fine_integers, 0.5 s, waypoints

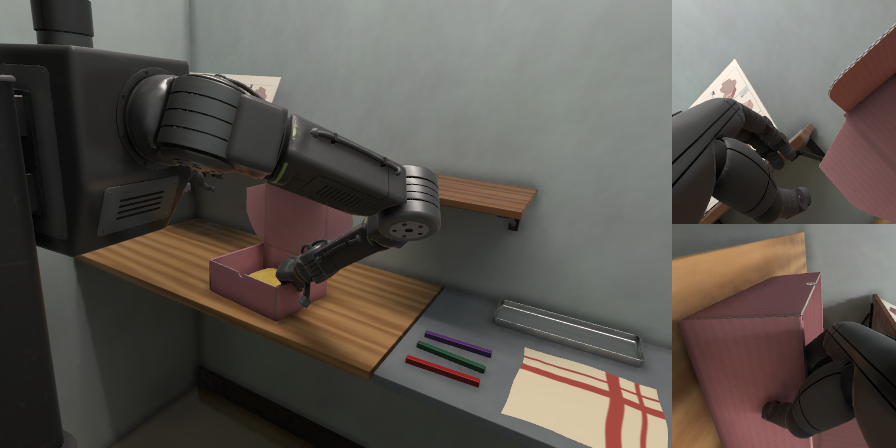R 506 -91 67, 65 11 -75, -2 99 13, 4, tips 13 28 104, 17 46 106, 1 45 105, -10 46 102, -24 40 92. L 549 185 284, 74 -7 -67, -66 8 -75, 26, tips 13 -20 104, 18 -59 105, 3 -58 105, -10 -59 102, -23 -61 92. Base. Camera -332 -563 528, 87 39 -29, 42 -90 7
50646,-9148,6718,376,24320,1648,423,1257,2836,10433,1724,4579,10583,97,4459,10513,-1046,4581,10209,-2368,4040,9211,54876,18462,28401,-16330,18221,-8010,2595,1285,-2001,10421,1769,-5870,10510,340,-5842,10532,-1028,-5897,10189,-2255,-6058,9151,0,0,0

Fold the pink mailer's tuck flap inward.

50521,-9162,6846,-652,24334,2078,0,1339,5094,9479,1645,3484,10079,393,3315,9769,-1000,4385,10130,-2359,4036,9211,54846,18444,28414,-16330,18217,-8017,2575,1297,-1977,10424,1800,-5825,10519,340,-5836,10535,-1031,-5870,10192,-2261,-6041,9151,4,12,-1
